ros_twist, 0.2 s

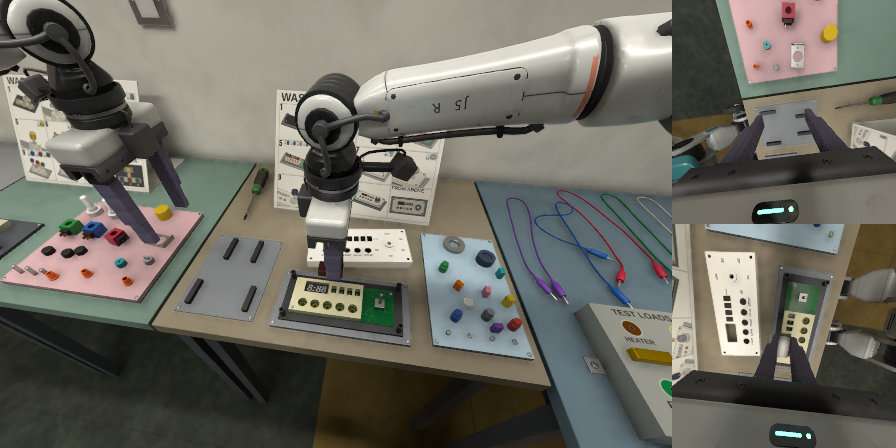R 420 16 85, 0 -1 -100, -100 9 0, 20. L 462 305 148, 0 0 -100, 99 -10 0, 77. Base. Camera 151 4 452, 71 3 -70, 4 -100 0

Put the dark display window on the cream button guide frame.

right_twist: {linear: {x: -0.026, y: 0.096, z: -0.080}, angular: {x: 0.00, y: 0.00, z: 0.00}}
right_gripper: {position: 0.017}
left_twist: {linear: {x: 0.000, y: 0.000, z: 0.000}, angular: {x: 0.00, y: 0.00, z: 0.00}}
left_gripper: {position: 0.077}
cmd_vel: {linear: {x: 0.000, y: 0.000}, angular: {z: 0.00}}
